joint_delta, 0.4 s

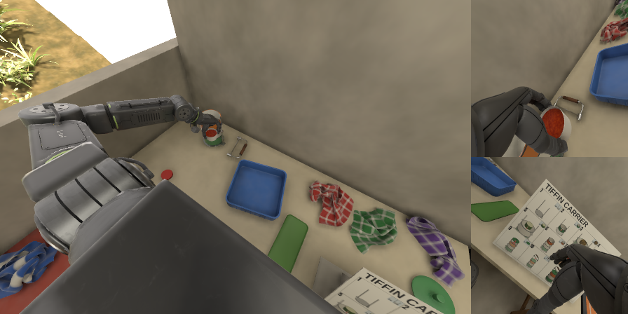R joints 28 117 -133 133 -87 -46 150, 59 -400 988, 0 0 -100, 100 0 0, 81, tips 13 -10 103, 18 89 104, 3 90 105, -11 90 102, -24 88 86. L joints -4 82 -16 105 76 -36 0, 454 411 1024, 0 0 -100, -95 32 0, 48, tips 12 -4 104, 20 -64 106, 5 -65 105, -8 -35 50, -18 -34 45. Torso joints 886. Base. Head 35 55. Camera 110 42 1546, 47 33 -82, 57 -82 0

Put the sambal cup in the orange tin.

L516494509404547494474485t500495500i500502499m500503499r500501501l500500500 B500500500
